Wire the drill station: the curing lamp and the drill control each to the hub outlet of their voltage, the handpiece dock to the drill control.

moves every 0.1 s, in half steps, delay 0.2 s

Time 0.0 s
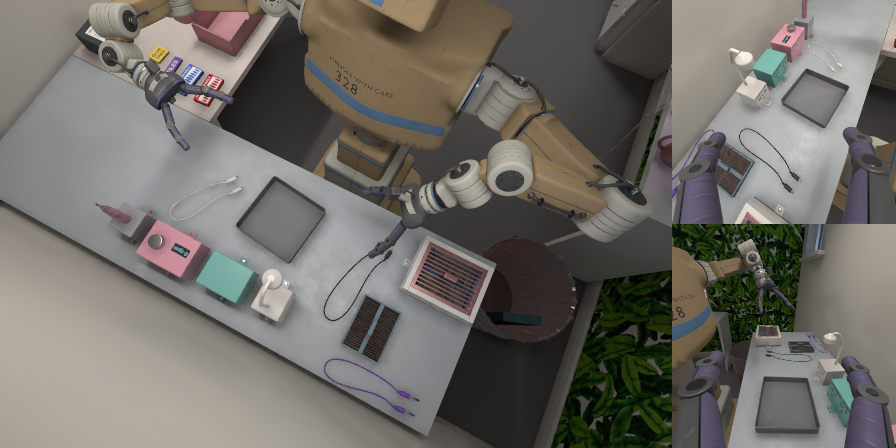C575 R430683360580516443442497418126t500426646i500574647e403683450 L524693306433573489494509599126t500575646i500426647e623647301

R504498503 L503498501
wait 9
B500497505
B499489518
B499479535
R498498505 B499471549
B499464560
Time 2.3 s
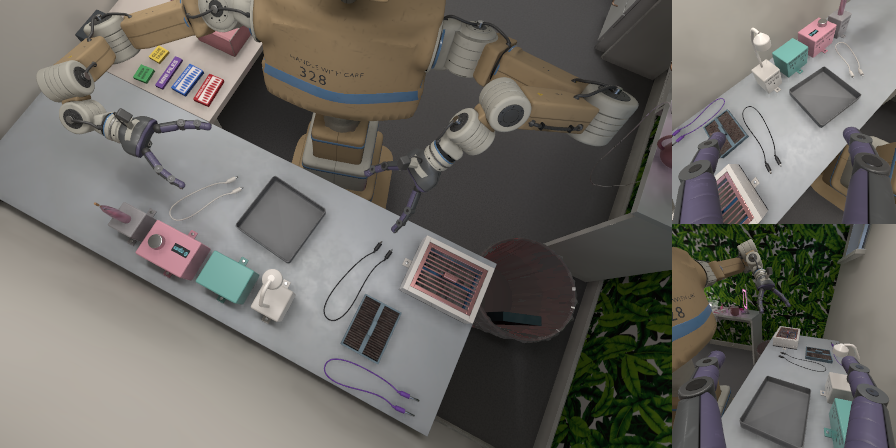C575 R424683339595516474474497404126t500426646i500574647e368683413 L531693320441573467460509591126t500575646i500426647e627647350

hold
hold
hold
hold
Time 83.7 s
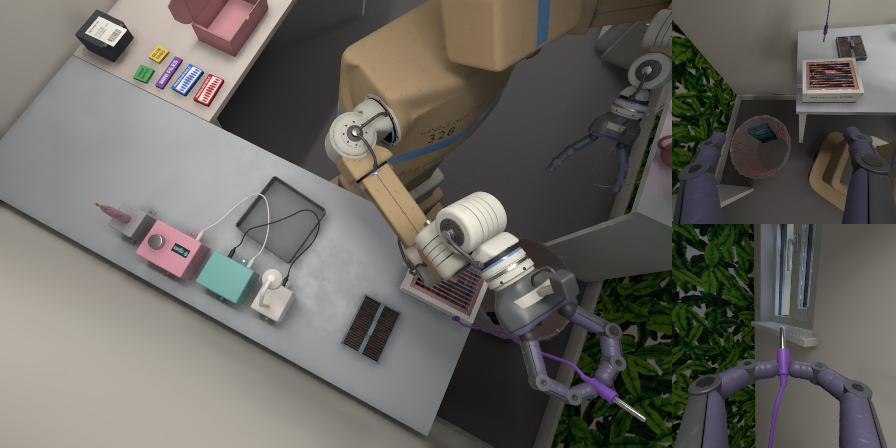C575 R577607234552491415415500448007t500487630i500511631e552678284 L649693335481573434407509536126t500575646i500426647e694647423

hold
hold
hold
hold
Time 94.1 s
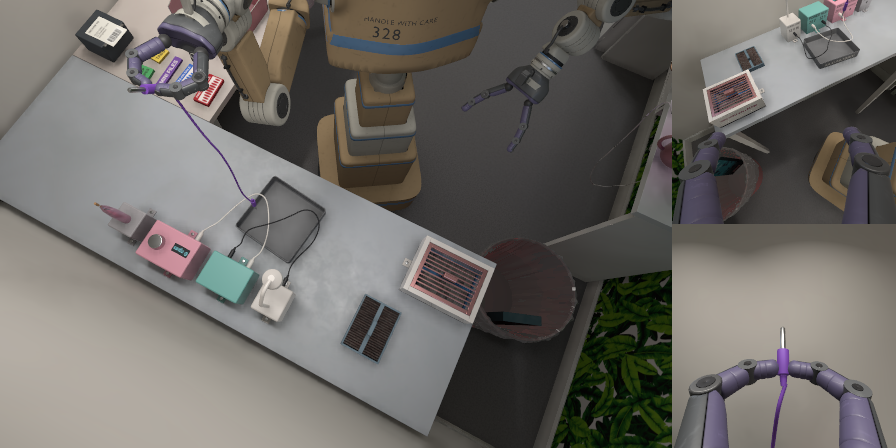C575 R432609330459487410409500542007t500487630i500511631e456681374 L596693367451573452437509577126t500575646i500426647e679647421

R401502535498532501500
R399504536498532501500
R401506535498532501500
R401514535498532501500
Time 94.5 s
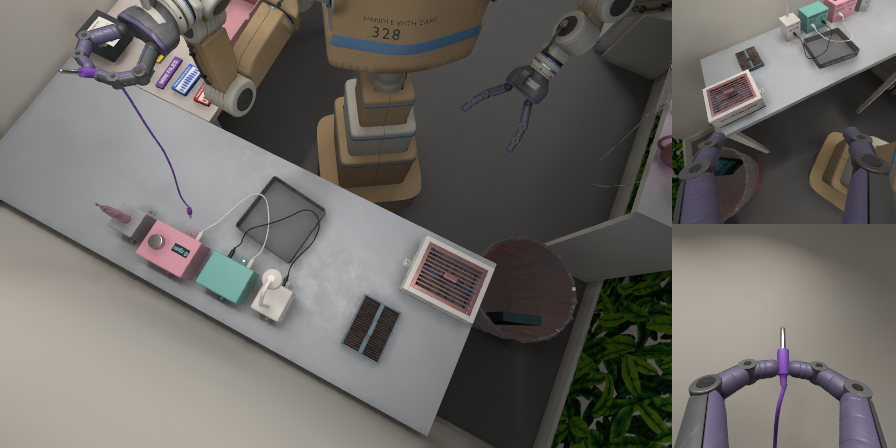C575 R410610337438486422422500562007t500487630i500511631e433683387 L596693367451573452437509577126t500575646i500426647e679647421

R406520537499530503500
R430526534497520504500
R454528528497510504500t500508495i500490495
R464530525499506503500t500507495i500491496
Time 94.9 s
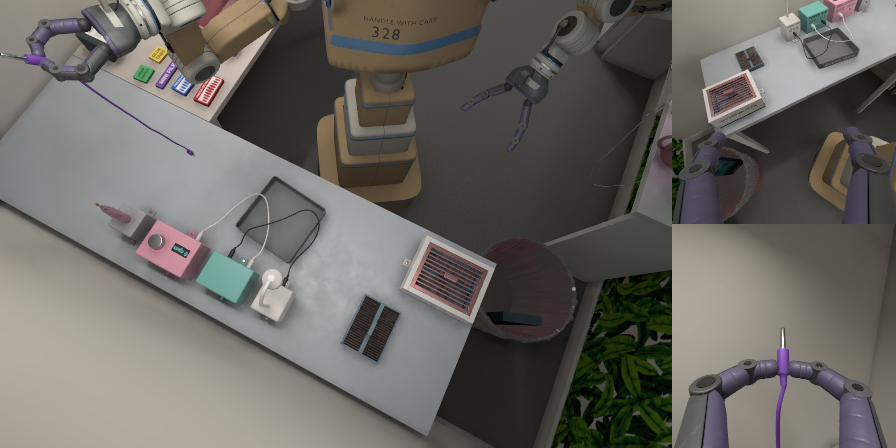C575 R389614344423484438437500578007t500487630i500511631e414681410 L596693367451573452437509577126t500575646i500426647e679647421

R469532523498504501500
R481534519497498504500e478500574
R491534514496492505500e486510570
R497536513497488504500e494528559
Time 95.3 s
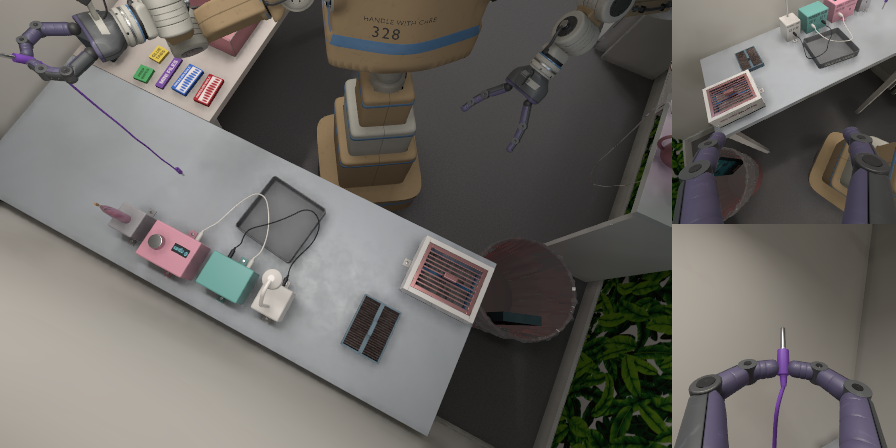C575 R381621349421481441440500580007t500487630i500511631e409682425 L596693367451573452437509577126t500575646i500426647e679647421

R496534513497490504500e502542548
R495532516496490506500e510548542
R498550519495486507500t500508495i500490495e521570550
R507578523491476509500t500507495i500491496e544598568
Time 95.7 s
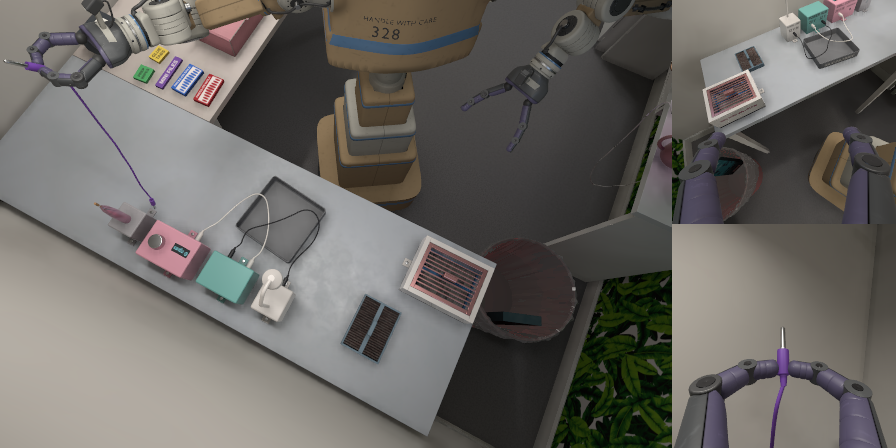C575 R380629350427477435434500575007t500487630i500511631e410691436 L596693367452573452437509577126t500575646i500426647e679647421

R515596528488470511500t500508495i500490495e563612580
R519602528484468513500t500509494i500488494e576602582
R522600525488470508500t500511493i500486492e573574577
R522602525496472502500t500512492i500484491e562546574
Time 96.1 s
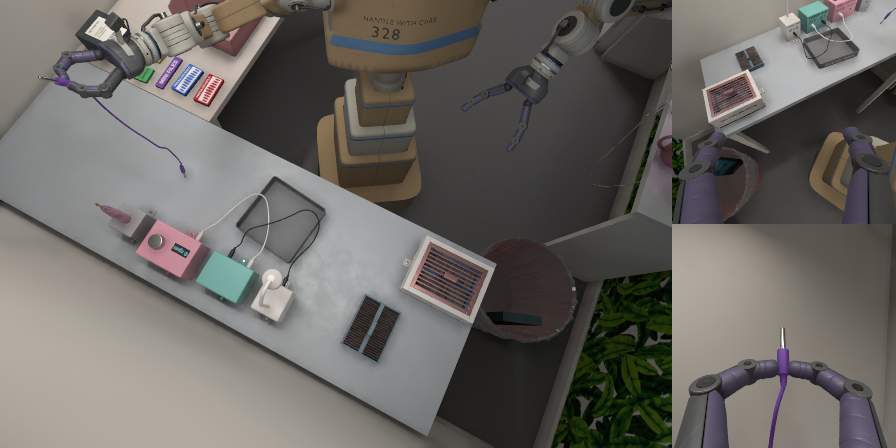C575 R382646355441468426421500562007t500487630i500511631e422712452 L596693367452573452437509577126t500575646i500426647e679647421

R521602523509476495500t500513491i500482489e546520573
R520596521521482489500t500514490i500480488e526492572
R520596521530484484500e513476570
R518594522533484485500e508468563
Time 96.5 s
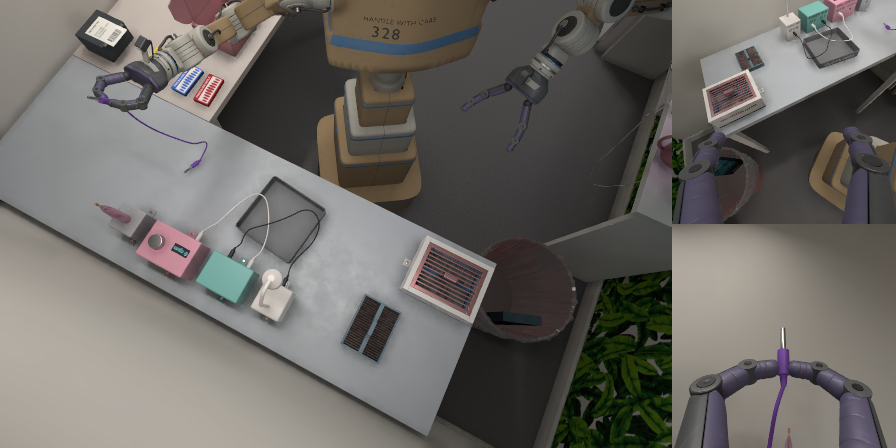C575 R386669359456469416411500546007t500487630i500511631e433717468 L596693367452573452437509577126t500575646i500426647e679647421

R519596519533484485500i500480487e503464555
R516594514534486487500
R515600508535486489500e498478521
R515598499535484489500e492490502
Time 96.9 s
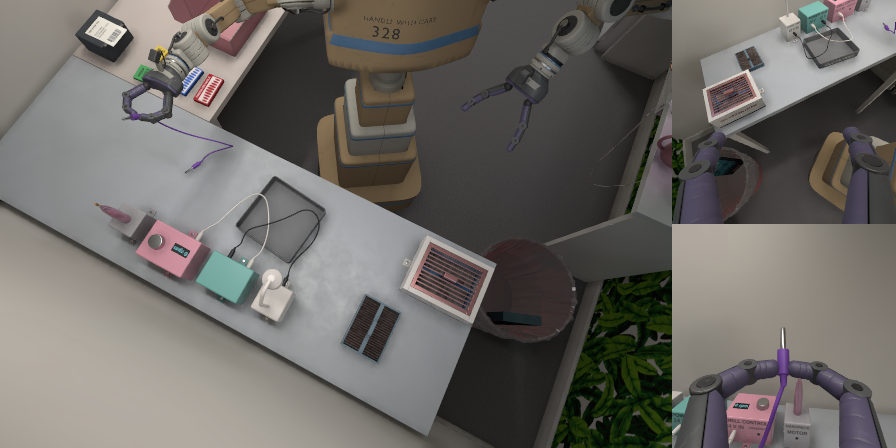C575 R390690363464494407407500536007t500487630i500511631e434710480 L596693367452573452437509577126t500575646i500426647e679647421

R514594488534490487500
R513594478534500487500
R512594467533508490500
R509592457533512490500
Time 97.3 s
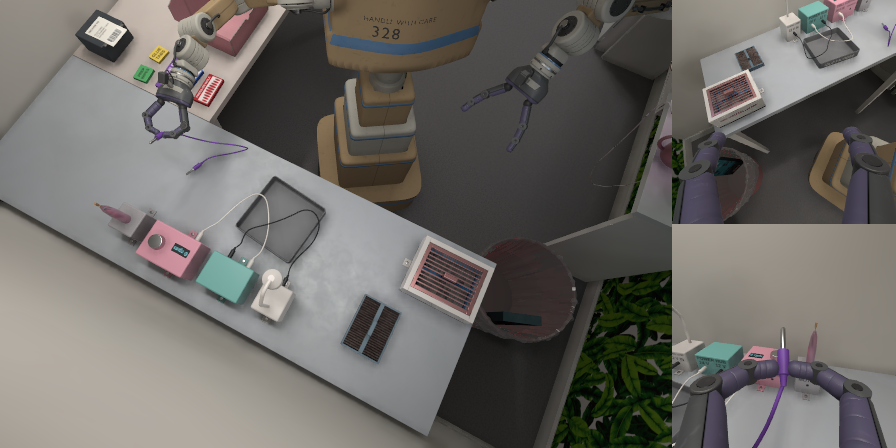C575 R393712362472520406404500528007t500487630i500511631e431709478 L596693367452573452437509577126t500575646i500426647e679647421

R508588451535514489500
R507584444534514487500e454492416
R503580440531514486500e465502401
R500580439533516485500e490526384
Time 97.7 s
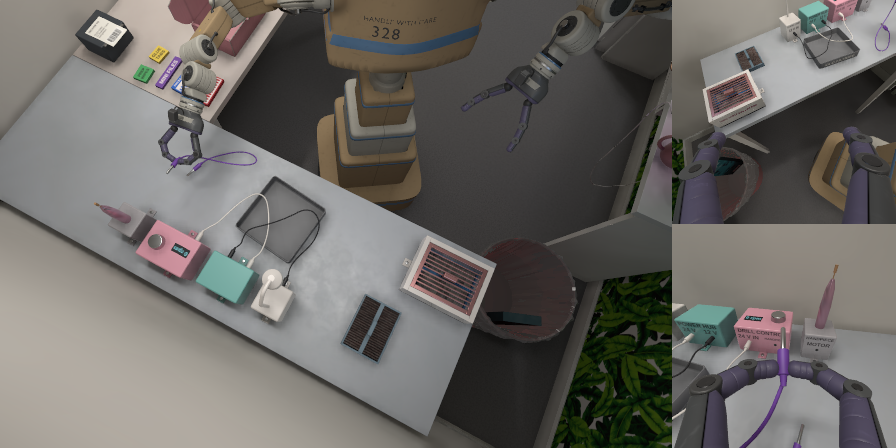C575 R395734352467545417407500537007t500487630i500511631e424710464 L596693367452573452437509577126t500575646i500426647e679647421

R497576437529514487500e517542379
R493574434523510488500e536546382
R493566438516506492500e537534405
R494546454
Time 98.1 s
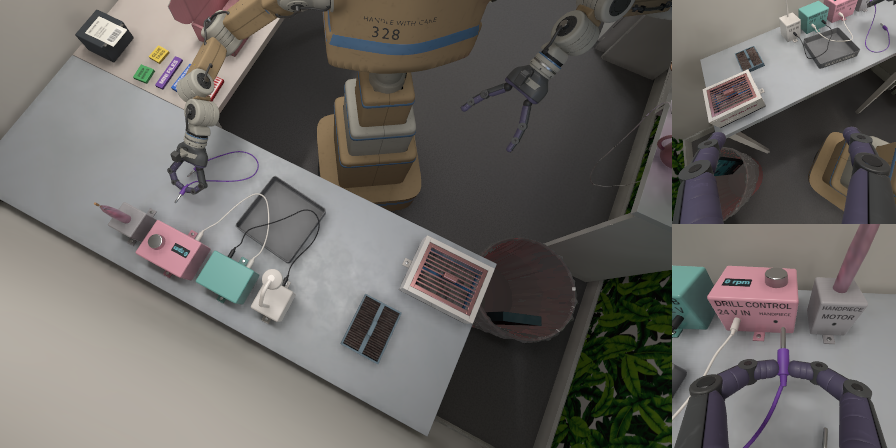C575 R394752338464565433411500547007t500487630i500511631e426717440 L596693367452573452437509577126t500575646i500426647e679647421

R494526471
hold
R500498500t500513491i500482489
Rt500509493i500488493
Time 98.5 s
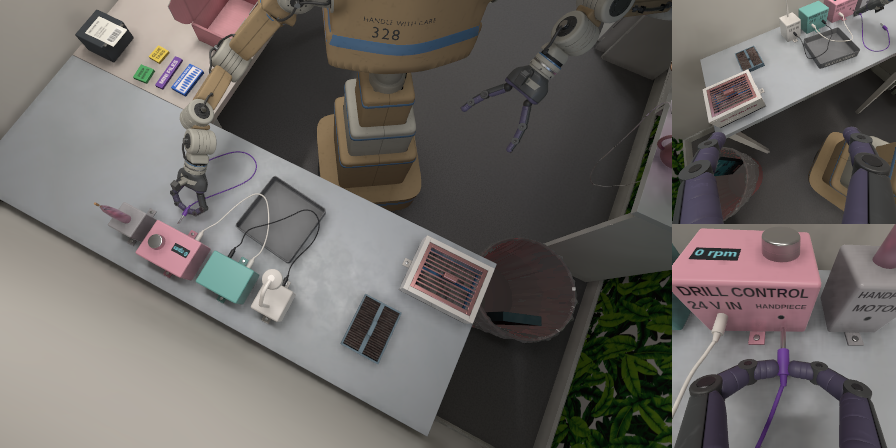C575 R392762329465569437412500548007t500487630i500511631e429719431 L596693367452573452437509577126t500575646i500426647e679647421

Rt500507495i500491496
hold
hold
R504494503
